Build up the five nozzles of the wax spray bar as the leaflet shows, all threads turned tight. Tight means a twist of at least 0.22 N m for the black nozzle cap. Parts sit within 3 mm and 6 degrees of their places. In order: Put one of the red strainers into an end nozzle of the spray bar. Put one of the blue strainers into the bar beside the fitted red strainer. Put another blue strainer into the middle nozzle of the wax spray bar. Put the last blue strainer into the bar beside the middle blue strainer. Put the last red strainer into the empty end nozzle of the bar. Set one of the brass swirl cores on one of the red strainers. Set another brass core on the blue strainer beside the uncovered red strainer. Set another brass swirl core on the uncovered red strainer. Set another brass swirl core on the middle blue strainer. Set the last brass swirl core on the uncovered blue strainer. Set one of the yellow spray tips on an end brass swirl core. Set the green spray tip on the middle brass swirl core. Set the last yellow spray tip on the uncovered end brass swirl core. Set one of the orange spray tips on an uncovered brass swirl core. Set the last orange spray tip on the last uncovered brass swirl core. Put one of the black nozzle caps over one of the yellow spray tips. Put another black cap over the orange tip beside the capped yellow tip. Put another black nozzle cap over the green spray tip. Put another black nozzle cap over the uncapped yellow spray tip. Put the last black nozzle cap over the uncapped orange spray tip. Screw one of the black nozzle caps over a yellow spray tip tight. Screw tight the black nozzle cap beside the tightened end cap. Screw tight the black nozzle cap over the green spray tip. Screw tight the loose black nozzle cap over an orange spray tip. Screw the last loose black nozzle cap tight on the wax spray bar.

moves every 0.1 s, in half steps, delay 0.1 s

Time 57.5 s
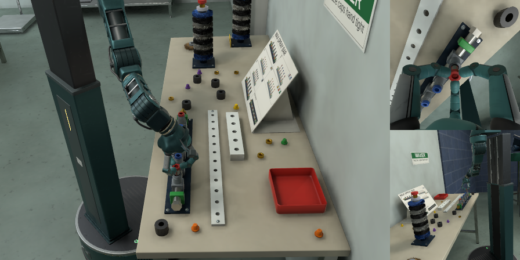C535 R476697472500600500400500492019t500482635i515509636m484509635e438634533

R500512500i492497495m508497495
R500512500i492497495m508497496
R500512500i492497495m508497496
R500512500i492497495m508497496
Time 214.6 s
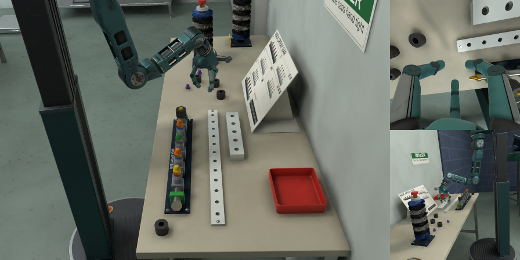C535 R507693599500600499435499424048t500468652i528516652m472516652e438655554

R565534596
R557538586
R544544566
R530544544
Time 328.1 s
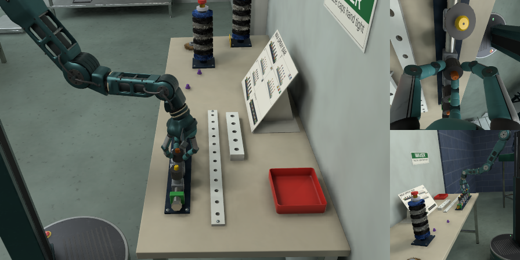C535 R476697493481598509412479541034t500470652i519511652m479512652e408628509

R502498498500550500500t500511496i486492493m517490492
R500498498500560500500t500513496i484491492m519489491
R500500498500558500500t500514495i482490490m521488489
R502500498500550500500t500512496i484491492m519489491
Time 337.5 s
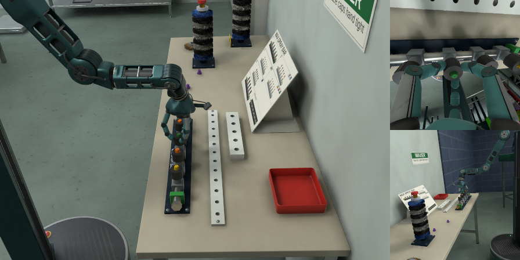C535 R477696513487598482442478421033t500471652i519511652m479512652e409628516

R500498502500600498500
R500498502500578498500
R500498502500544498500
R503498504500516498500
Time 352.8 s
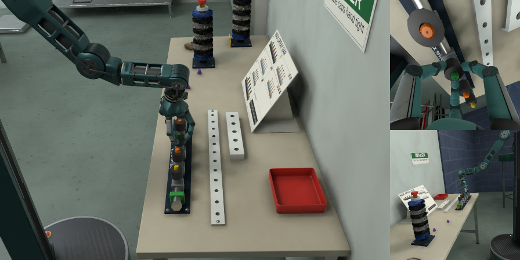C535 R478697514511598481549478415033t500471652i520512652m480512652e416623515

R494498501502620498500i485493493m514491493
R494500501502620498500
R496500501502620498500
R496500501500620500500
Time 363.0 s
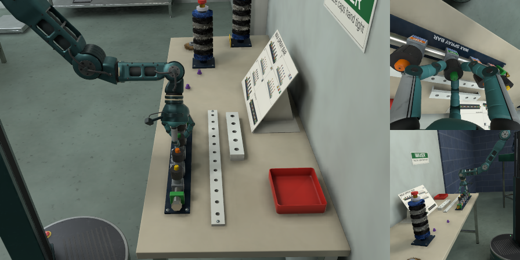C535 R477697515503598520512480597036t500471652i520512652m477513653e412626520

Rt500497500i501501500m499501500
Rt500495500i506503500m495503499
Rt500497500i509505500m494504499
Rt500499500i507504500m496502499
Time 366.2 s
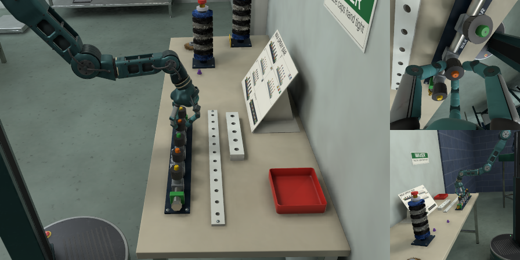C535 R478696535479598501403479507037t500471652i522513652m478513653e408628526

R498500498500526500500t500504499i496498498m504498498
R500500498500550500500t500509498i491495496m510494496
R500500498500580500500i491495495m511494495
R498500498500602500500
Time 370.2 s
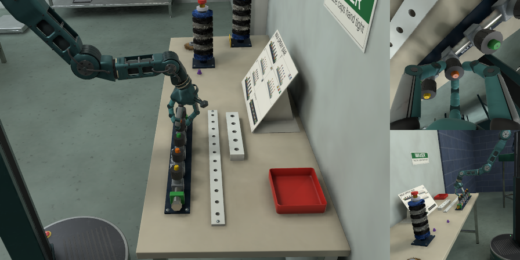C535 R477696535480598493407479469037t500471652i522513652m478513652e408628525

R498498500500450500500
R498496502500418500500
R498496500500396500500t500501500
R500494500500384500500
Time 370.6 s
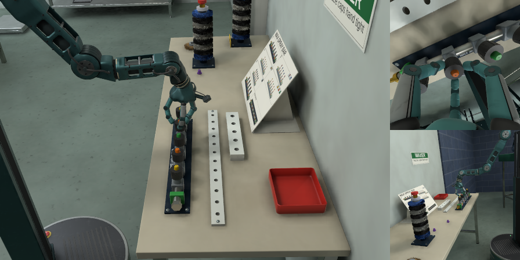C535 R477696535484598485428479434040t500469652i523513652m476514652e408628525

R500496500500382500500t500502500
R498498502500380500500
R498498502500380500500
R498500500500380502500i499500499
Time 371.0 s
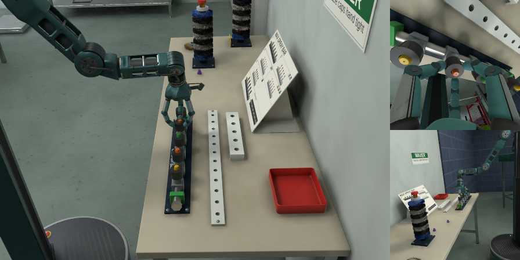C535 R477695535501598478502478402040t500470652i524514652m476514652e411626524

R500502498500382502500
R500502498500380502500
R498504500500380500500
R498504500500382500500
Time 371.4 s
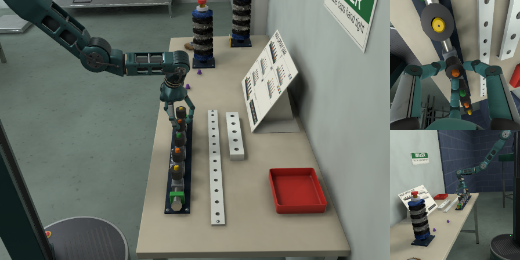C535 R477696535516598486574478437039t500471652i524514652m476514652e416622525

R498504500500382500500
R500502498500382502500i498499500
R500500498500380502500
R502498498500380500500
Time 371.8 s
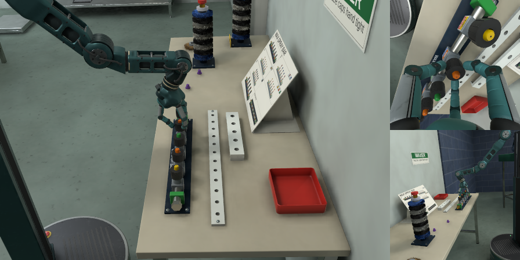C535 R477696535521598503597479513040t500471652i524514652m476514652e419620527

R500498500500380500500i498499499
R500496500500380500500
R500494500498380500500i498499499
R502496500500380498500i499500500
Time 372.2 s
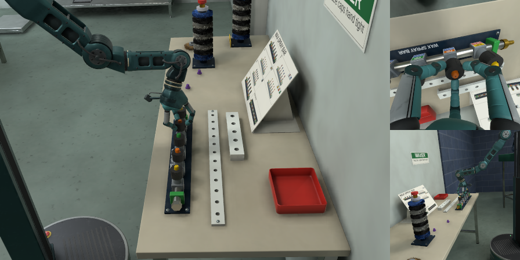C535 R477696535512598518555478581039t500471652i523513651m476514652e417621528

R502496500500380500500
R500498500500382500500i501500500
R502500502500380498500
R500502502500380498500
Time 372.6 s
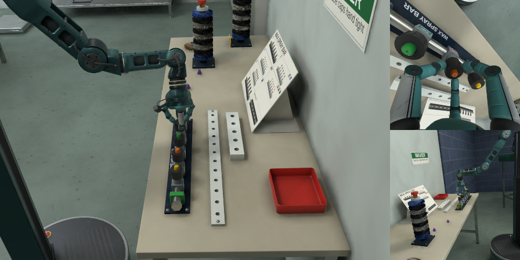C535 R477695535494598521476478595039t500471652i523513652m476514652e413625529

R500504500500380500500
R500506500500382500500
R500506502500386498500
R500504502500402498500
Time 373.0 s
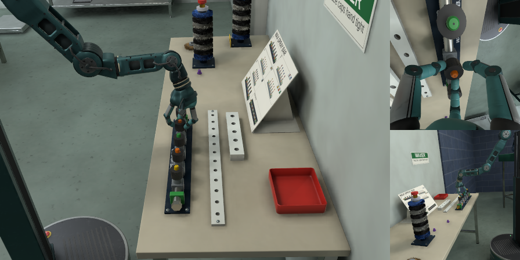C535 R477696535481598510413478545039t500470652i523513651m476514652e409627527

R500502500500426500500t500501499
R500500500500458500500
hold
Rt500501500
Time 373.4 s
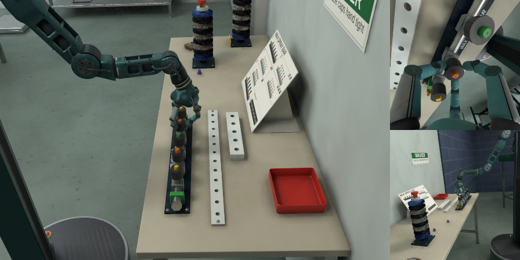C535 R477696535479598500402479503039t500471651i523513651m476514652e408628526

hold
Rt500497501i499499501m502499500
R500498500500504500500i498499501m504498500
R498498500500508500500i497498501
Ri496498500m504498500
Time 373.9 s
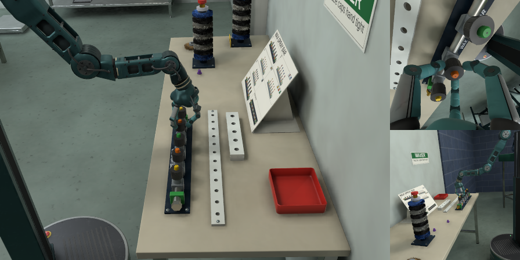C535 R477696535479598501402479504039t500468652i522513652m478513652e407628526

Ri495497500m499500500
Rt500502500i497498499m503498499
R502500500500506500500t500506498i492495496m508495496
R502500500500524500500t500510497i487492493m514492494
R502500498500550500500t500507498i490494495m511494495
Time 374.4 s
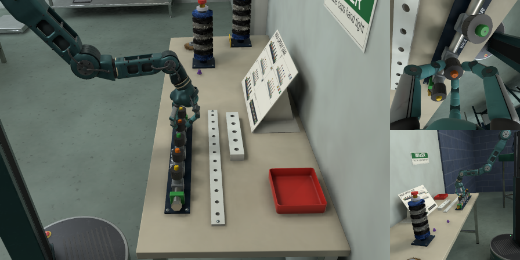C535 R477696535479598502403479508035t500470652i520512653m479512652e407629526

R500498498500580500500i490494495m511493495
R500498498500604500500m511494495
R500500498500616500500
R499500496500618500500
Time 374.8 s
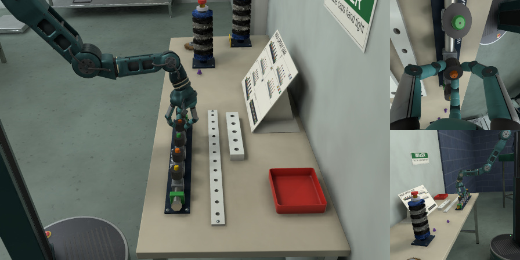C535 R477696536482598512419479554034t500471652i519511652m479512652e408628527

R497500496500618500500t500507498i489494495m512493495
R497500496498618502500t500508497i488493494m514492493
R497500496498618502500t500509497i486492493m516491492
R495498497500620502500
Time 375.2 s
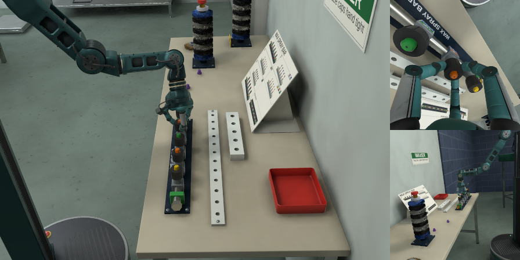C535 R477696536498598521485479597033t500471652i519511652m479512652e412625529

R495498497500620502500
R495500497500618502500
R493500497500618502500i486493493
R494498499502618502500
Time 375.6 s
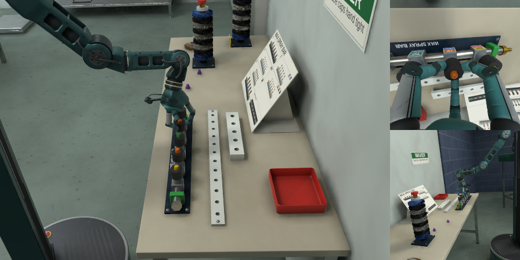C535 R478697536514598516561479576033t500472651i519511652m479512652e417621529

R494498499502618502500
R494498499502620502500
R494498499502620500500
R494500501502618500500i485493493m515492493
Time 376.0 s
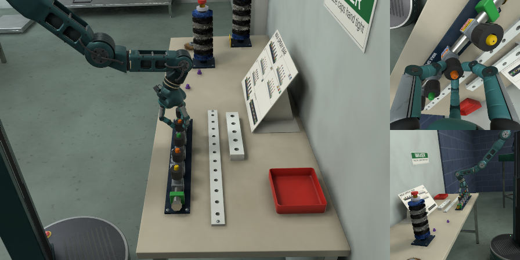C535 R478697536522598500597478506033t500472651i520511652m480512652e419620527

R494500501502618500500i485493493m515493493
R494498501504620499500i485493493m516493493
R494500503504620499500i485493493m515493493
R496500503502620500500i485493493m515493493
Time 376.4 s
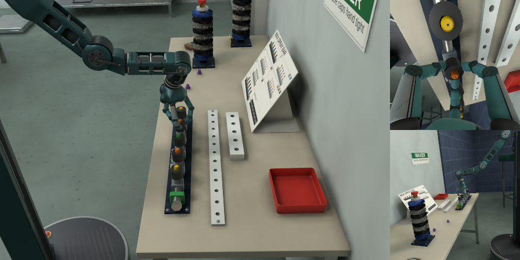C535 R478697535515597484570478432033t500472651i520511652m480512652e417622525

R496498503502618500500i485493493m515493493
R498498502502618500500i485493493m515493493
R498500502502620498500i485493493m515493493
R498500502502620498500i485493493m515493493
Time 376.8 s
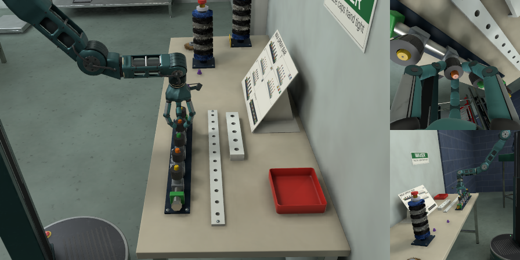C535 R478697535498598478496478403033t500471652i520511652m480512652e413625524

R498500502502618498500i485493493m516493493
R500500502500614498500i485493493m515494493
R500500502500598498500i485493493m515494493
R500498502500574498500i485494493m516494493
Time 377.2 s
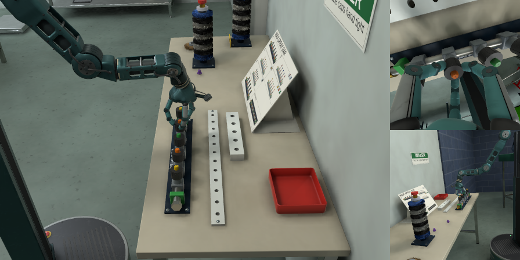C535 R477697535483598486426478437033t500471652i519511652m480512652e409628525

R500498502500542498500t500507497i488495494m514495494
Rt500506498i489496495m512496495
Rt500505498i490496495m511496495
Ri490496495m511497495
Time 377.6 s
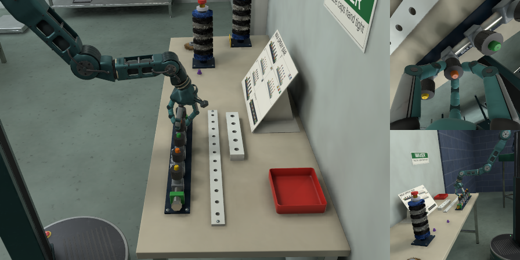C535 R477697535480598493408479466033t500471651i520511652m480512652e407629525

R500498502500500500500t500504499i492497497m508498497
R500498502500504500500t500501499i498499499m503499499
R500498502500508500500t500499500i501500500m499500500
Rt500499500
R500500502500496500500t500498500i501501500m499501500
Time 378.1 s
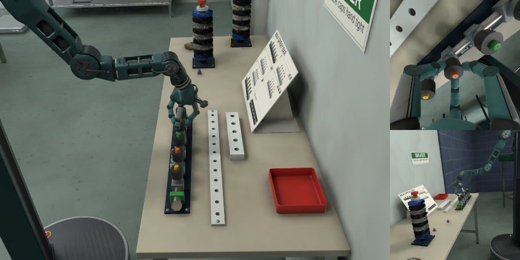C535 R477697535480598493407479469036t500470651i521512652m479512652e407629525

R500500500500474500500t500498500i501501500m498501500
R500498500500450500500t500499500
R498496500500420500500t500501500
R498496500500396502500t500503500
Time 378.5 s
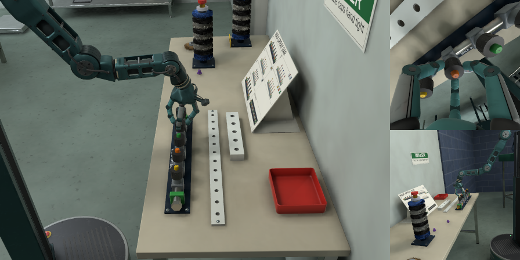C535 R477697535482598490414479454040t500468651i523513653m477513652e408628525

R498496500500384502500
R498496502500380500500t500502500
R498498500500380500500t500502500
R498498500502380500500
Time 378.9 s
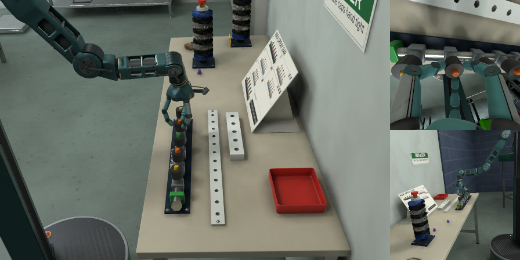C535 R477696535494598479471478407039t500470652i524514653m477514652e410627524

R498500500502380502500i499499499
R498502500500380500500
R500502498500380500500i498499499
R498504498500380500500
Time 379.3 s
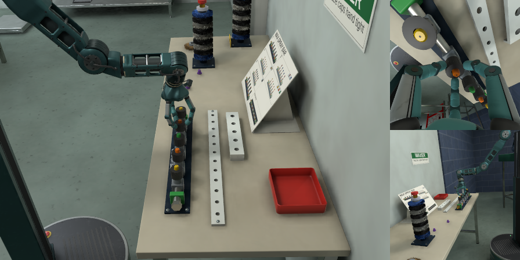C535 R477696535511598482550479416039t500471652i524514653m477514652e415623525

R498504500500382502500i497498499
R500504500498382500500
R500502498498382500500
R500500498500380500500
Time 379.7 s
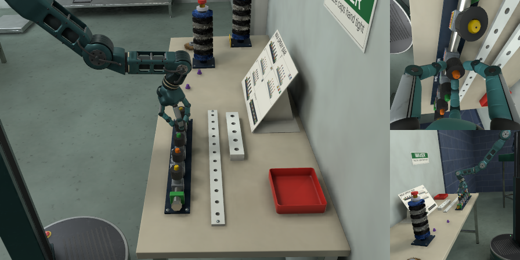C535 R477697535521598496596479482038t500472652i523513652m477514652e419620526

R500498498500380502500
R500496500500380500500
R500494500500380500500
R500494500500380500500
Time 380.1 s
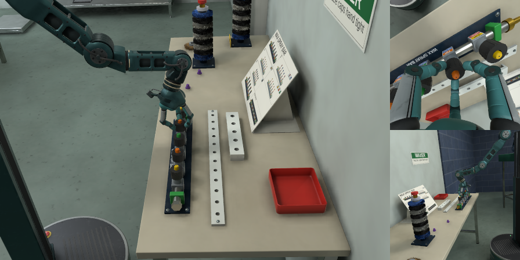C535 R477696535517598513577479560038t500472652i523513652m476514652e418621528

R502496500500380500500
R502498500500380498500
R502498500500380498500i499500500
R500500500498380498500
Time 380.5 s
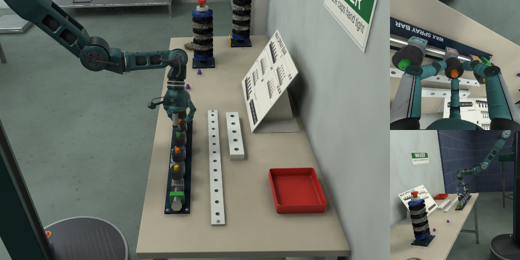C535 R477696536501598522507478597038t500471652i522513652m476514652e414624529

R500502502500380500500i501500500
R500504502500382500500
R500506502500382500500
R500506502500386498500
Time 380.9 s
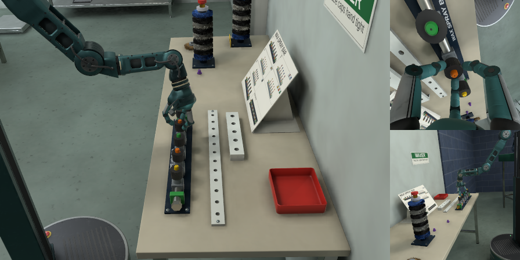C535 R477696535484598515431478569038t500471652i522513652m476514652e410627528

R500504502500402498500
R500502500500426500500t500501499
R500500500500458500500
hold
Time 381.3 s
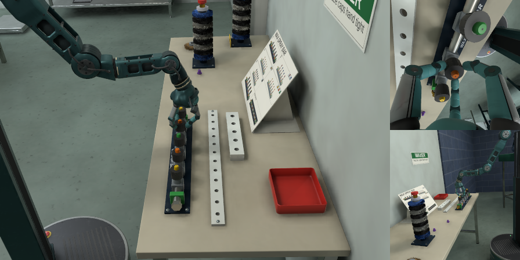C535 R477697535479598502403479510039t500471652i523513652m476514652e408628526

hold
Rt500498501i501500501
R498500500500504500500t500497501i497498501m504498500
R498500500500506500500
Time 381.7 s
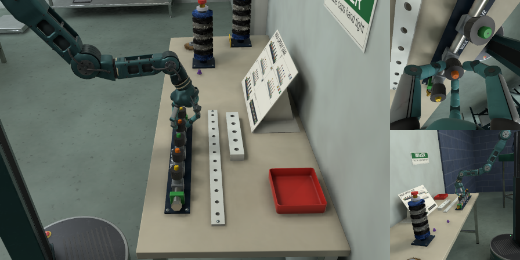C535 R477697535479598500402479503039t500470651i523513652m476514652e407628526

R500500500500506500500i495497500m504498500
Rt500501500i498499499m501499499
Rt500505499i493496497m507496497
R500500500500504500500t500510497i487493493m512493494
